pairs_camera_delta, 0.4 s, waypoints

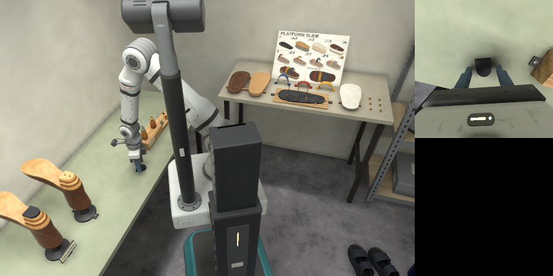R -317 127 1423, 5 75 66, -8 -66 75, 56. Base. Camera 1037, -5 -75 -66

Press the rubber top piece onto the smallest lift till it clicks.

position x=+1 y=+10 z=+8 rotation rx=+0.0 ry=-0.2 rz=-0.2 grip=-6 | base forward=+0 left=+0 turn_left=+0.0
